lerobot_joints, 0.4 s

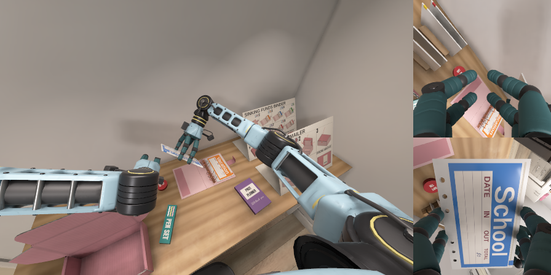R joints 68 21 -59 56 -69 100 43, 505 -54 1057, -45 63 -63, -85 -8 53, 100, tips 19 -57 132, 19 59 132, -19 58 132, -19 -58 132. L joints 102 29 -105 133 -132 94 78, 449 72 1090, 73 10 -68, 62 -51 59, 13, tips 19 14 130, 19 -15 131, -19 -15 131, -19 15 131. Torso joints 778. Base. Camera 133 -28 1484, 69 -24 -68, -33 -94 0
{"right_j1.pos": 67.9, "right_j2.pos": 21.0, "right_j3.pos": -58.9, "right_j4.pos": 56.0, "right_j5.pos": -68.9, "right_j6.pos": 100.0, "right_j7.pos": 42.5, "right_grip.pos": 89, "right_thumb_x.pos": 18.6, "right_thumb_y.pos": -57.4, "right_thumb_z.pos": 131.7, "right_index_x.pos": 18.6, "right_index_y.pos": 58.6, "right_index_z.pos": 132.2, "right_middle_x.pos": -18.6, "right_middle_y.pos": 58.4, "right_middle_z.pos": 132.3, "right_ring_x.pos": -18.6, "right_ring_y.pos": -58.0, "right_ring_z.pos": 132.2, "left_j1.pos": 102.3, "left_j2.pos": 29.1, "left_j3.pos": -105.3, "left_j4.pos": 132.8, "left_j5.pos": -132.2, "left_j6.pos": 94.5, "left_j7.pos": 77.5, "left_grip.pos": 12, "left_thumb_x.pos": 18.9, "left_thumb_y.pos": 14.5, "left_thumb_z.pos": 130.4, "left_index_x.pos": 18.6, "left_index_y.pos": -14.7, "left_index_z.pos": 130.7, "left_middle_x.pos": -18.6, "left_middle_y.pos": -15.1, "left_middle_z.pos": 131.1, "left_ring_x.pos": -18.6, "left_ring_y.pos": 14.8, "left_ring_z.pos": 130.9, "t1.pos": 778.4, "forward.pos": 0.0, "left.pos": 0.0, "turn_left.pos": 0.0}

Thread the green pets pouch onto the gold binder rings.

{"right_j1.pos": 62.7, "right_j2.pos": 30.1, "right_j3.pos": -60.5, "right_j4.pos": 64.7, "right_j5.pos": -73.7, "right_j6.pos": 100.9, "right_j7.pos": 22.6, "right_grip.pos": 76, "right_thumb_x.pos": 18.6, "right_thumb_y.pos": -44.1, "right_thumb_z.pos": 133.7, "right_index_x.pos": 18.6, "right_index_y.pos": 36.6, "right_index_z.pos": 135.2, "right_middle_x.pos": -18.6, "right_middle_y.pos": 37.5, "right_middle_z.pos": 135.1, "right_ring_x.pos": -18.6, "right_ring_y.pos": -37.5, "right_ring_z.pos": 134.9, "left_j1.pos": 98.1, "left_j2.pos": 42.1, "left_j3.pos": -100.4, "left_j4.pos": 124.4, "left_j5.pos": -119.9, "left_j6.pos": 86.4, "left_j7.pos": 70.7, "left_grip.pos": 12, "left_thumb_x.pos": 18.9, "left_thumb_y.pos": 15.4, "left_thumb_z.pos": 131.4, "left_index_x.pos": 18.6, "left_index_y.pos": -14.6, "left_index_z.pos": 130.6, "left_middle_x.pos": -18.6, "left_middle_y.pos": -15.3, "left_middle_z.pos": 131.2, "left_ring_x.pos": -18.6, "left_ring_y.pos": 14.7, "left_ring_z.pos": 130.5, "t1.pos": 777.8, "forward.pos": -0.2, "left.pos": -0.1, "turn_left.pos": 0.0}
